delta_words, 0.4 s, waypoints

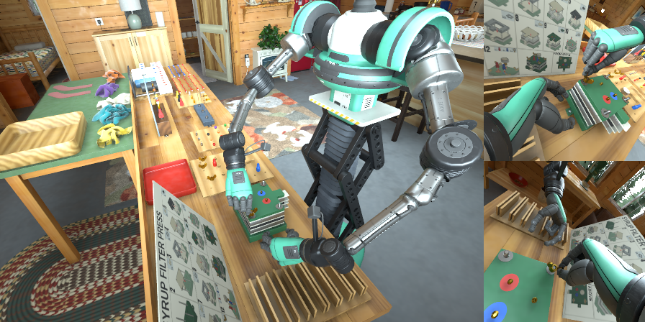R -18 594 563, 2 100 -8, 14 -8 -99, 0, tips 16 39 124, 18 52 126, 6 45 63, -10 43 55, -22 42 51. L 75 632 499, -2 56 83, 97 -17 14, 45, tips 15 -17 124, 24 -77 125, 7 -77 125, -10 -40 66, -21 -40 59. Base. Camera 719, -3 58 81, 100 5 0

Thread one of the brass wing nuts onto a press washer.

R right 0t503513496i501487495m500500500r500500500l500500500 L right 0 open 1t500500500m500500500r500500500l500500499 B500500500
